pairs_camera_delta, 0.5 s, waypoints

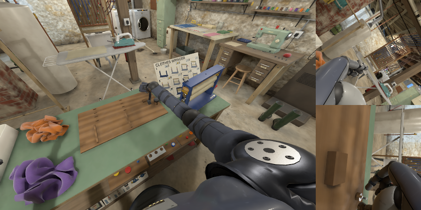R -94 -115 879, 18 2 98, -97 -19 18, 14, tips 15 26 125, 15 68 125, 6 44 74, -10 40 66, -22 39 60. L -465 133 279, 36 -78 52, 93 28 -23, 96, tips 15 12 123, 21 -106 124, 4 -106 125, -13 -107 122, -28 -104 102. Base. Head -26 46. Camera 583, 0 -70 -72

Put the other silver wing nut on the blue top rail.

R: position x=+1 y=+6 z=+14 rotation rx=-0.3 ry=-0.1 rz=+0.0 grip=-11 thumb thumb_x=+0 thumb_y=+9 thumb_z=-1 index index_x=+1 index_y=-11 index_z=-1 middle middle_x=+0 middle_y=+0 middle_z=-1 ring ring_x=+0 ring_y=+0 ring_z=-1 little little_x=+1 little_y=+0 little_z=+0 | L: position x=+0 y=+0 z=+0 | base forward=+0 left=+0 turn_left=+0.0
